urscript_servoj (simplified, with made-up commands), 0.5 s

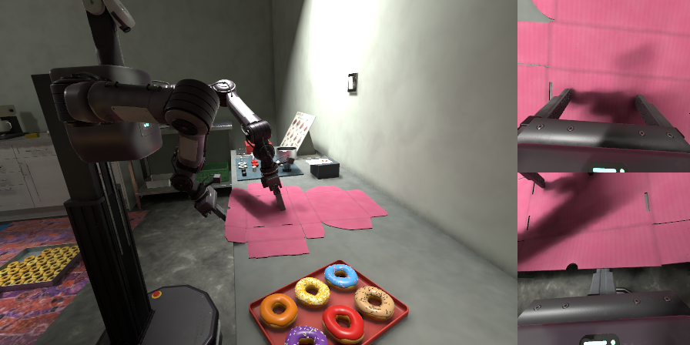R joints 88 23 -133 126 -38 -60 -6, 356 -51 7, 54 18 -82, 6 -98 -18, 0. L joints 92 8 -122 76 -54 -5 -20, 567 34 17, 26 0 -96, 1 -100 0, 110. Torso joints 732. Base. Camera 470 -850 431, 2 95 -31, 100 -4 -6
right: servoj([1.5283, 0.3937, -2.3254, 2.1946, -0.6598, -1.0387, -0.1067])
right: rq_move(255)
left: servoj([1.6092, 0.1436, -2.1343, 1.3252, -0.9428, -0.0858, -0.3440])
left: rq_move(0)
set_torso([0.732])
set_base([0.000, 0.000, 0.0000])

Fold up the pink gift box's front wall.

right: servoj([1.6468, 0.5263, -2.1753, 2.2199, -0.8028, -0.8010, -0.1165])
right: rq_move(254)
left: servoj([1.5905, 0.1392, -2.1419, 1.3129, -0.9360, -0.0750, -0.3510])
